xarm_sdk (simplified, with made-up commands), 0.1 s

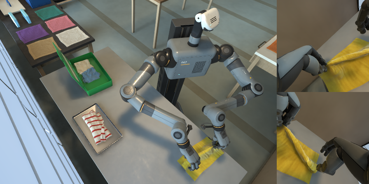R 648 -141 101, 12 6 -99, 89 44 13, 41, tips 16 17 123, 26 77 125, 6 74 125, -15 71 121. L 586 39 98, -1 0 -100, -92 -38 1, 0, tips 16 -38 124, 24 -51 125, 6 -52 125, -13 -47 121. Base. Camera 874 -502 1106, -59 12 -80, 17 99 3
right.set_servo_cartesian([647.8, -141.3, 101.1, 172.4, 0.3, 116.5])
right.set_gripper_position(367)
right.move_thumb(15.7, 17.2, 123.3)
right.move_index(26.2, 76.8, 125.3)
right.move_middle(5.6, 73.7, 125.1)
right.move_ring(-14.7, 71.1, 120.9)
left.set_servo_cartesian([586.1, 39.0, 97.6, 179.3, 0.2, -67.4])
left.set_gripper_position(0)
left.move_thumb(16.0, -37.7, 124.3)
left.move_index(23.8, -50.9, 125.0)
left.move_middle(5.6, -51.8, 124.9)
left.move_ring(-12.6, -47.4, 121.4)
base.move(0.0, 0.0, 0.0)

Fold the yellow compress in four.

right.set_servo_cartesian([636.5, -146.6, 101.2, 166.9, 0.3, 116.4])
right.set_gripper_position(384)
right.move_thumb(15.6, 16.0, 123.1)
right.move_index(26.6, 77.1, 125.0)
right.move_middle(5.6, 77.0, 125.4)
right.move_ring(-15.5, 76.1, 121.3)
left.set_servo_cartesian([586.1, 39.0, 97.7, 179.3, 0.2, -67.4])
left.move_thumb(23.0, -78.4, 102.3)
left.move_index(21.8, -28.0, 113.7)
left.move_middle(5.6, -39.6, 118.0)
left.move_ring(-12.1, -47.3, 121.4)
base.move(0.2, 0.0, 0.0)
